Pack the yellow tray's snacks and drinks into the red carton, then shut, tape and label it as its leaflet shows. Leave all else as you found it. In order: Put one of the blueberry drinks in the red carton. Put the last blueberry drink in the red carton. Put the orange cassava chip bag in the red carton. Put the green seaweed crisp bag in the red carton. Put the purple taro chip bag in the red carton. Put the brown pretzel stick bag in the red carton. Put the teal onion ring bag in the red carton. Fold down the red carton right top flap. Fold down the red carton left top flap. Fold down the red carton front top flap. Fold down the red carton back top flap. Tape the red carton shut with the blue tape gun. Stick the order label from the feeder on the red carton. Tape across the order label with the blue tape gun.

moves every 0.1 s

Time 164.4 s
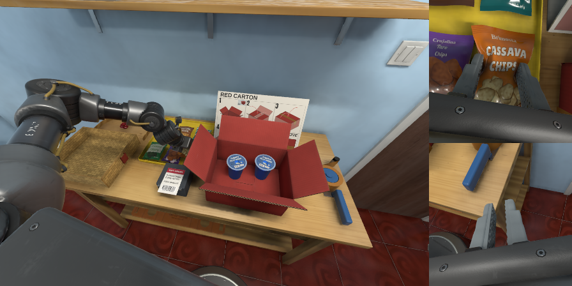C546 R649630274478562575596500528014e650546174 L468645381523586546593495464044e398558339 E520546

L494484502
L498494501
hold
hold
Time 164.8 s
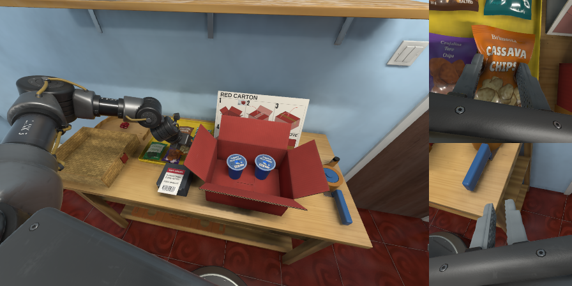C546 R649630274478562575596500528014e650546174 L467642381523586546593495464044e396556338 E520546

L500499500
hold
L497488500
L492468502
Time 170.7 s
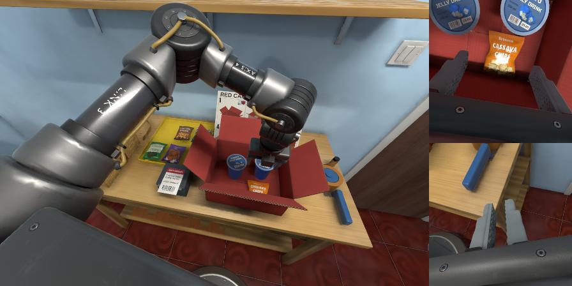C546 R649630274478562575596500528014e650546174 L540614333506597524597500477080e484524332 E520546

L469457517507501498500e467452495
L459466522508501498500e459461499
L454474525508500498500
L450482526508500498500
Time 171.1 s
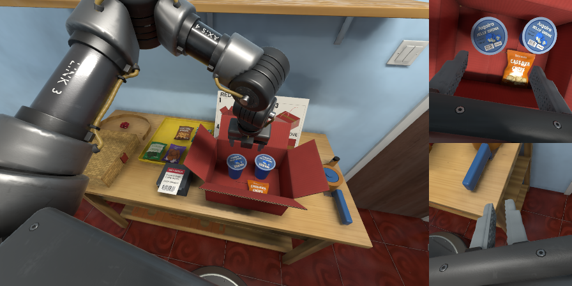C546 R649630274478562575596500528014e650546174 L523601342509593535597499476080e468508332 E520546

L450487526509501498500
L449491526509501498500
L449494526508500498500e449498506
L448497526508500498500e447501504
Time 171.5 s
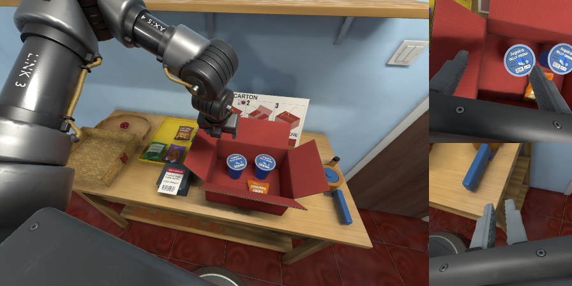C546 R649630274478562575596500528014e650546174 L503597353513588546597499475080e446506335 E520546

L447499526508500498500e444505503
L448501525508501498500e444511501
L448503525508501498500
L448506525509501498500
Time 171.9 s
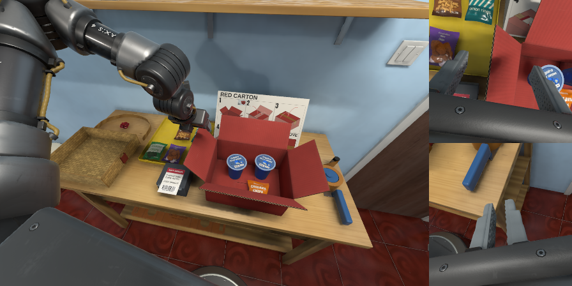C546 R649630274478562575596500528014e650546174 L481598363516582555596499473080e422510336 E520546

L449509525509500498500
L449513524508500498500
L450517524508500498500e435539484
L452521523508500498500e436543478
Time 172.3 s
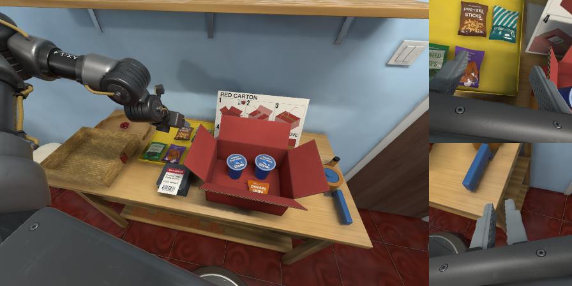C546 R649630274478562575596500528014e650546174 L461604373519574564596499473080e395524332 E520546

L454525522507501498500e439548473
L457530519507501498500e442555468
L459534518507501498500e449554465
L462539516506500498500
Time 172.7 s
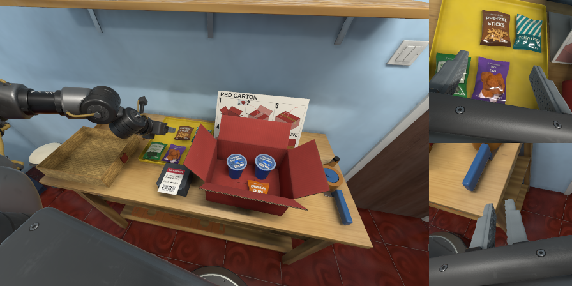C546 R649630274478562575596500528014e650546174 L444617381521568570596500472080e373544320 E520546

L466541515505500498500
L468544514505501498500
L469545514505501498500
L469545514506501498500
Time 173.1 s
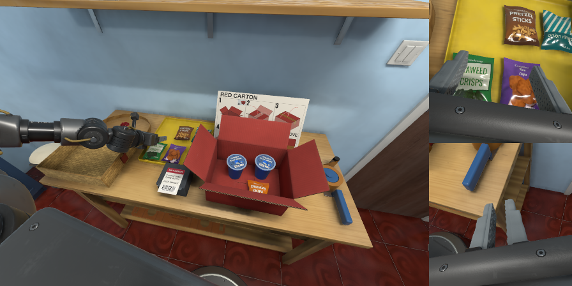C546 R649630274478562575596500528014e650546174 L430635387522563574596500472080e364557311 E520546

L472542513506501498500
L483527508
L495510503
hold
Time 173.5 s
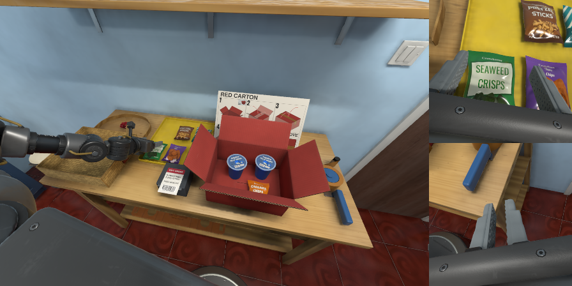C546 R649630274478562575596500528014e650546174 L424644390523560577596500471080e364562310 E520546

hold
hold
hold
hold
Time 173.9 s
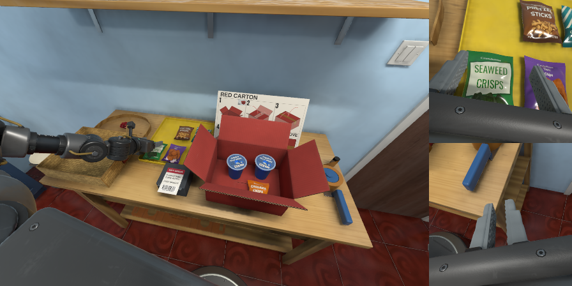C546 R649630274478562575596500528014e650546174 L424644390523560577596500471080e364562310 E520546

L501501501
hold
hold
L501500500
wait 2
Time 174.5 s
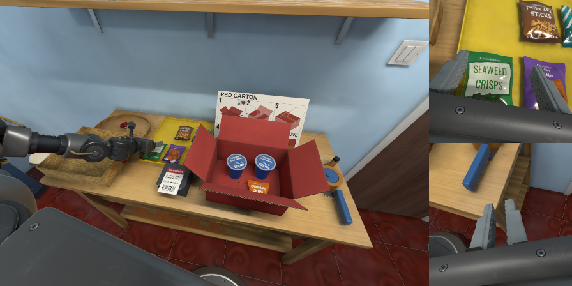C546 R649630274478562575596500528014e650546174 L424644390523560577596500471080e364562311 E520546

L499517502e504512503
L499533504e510520509
L499538505499500501500
L500530506
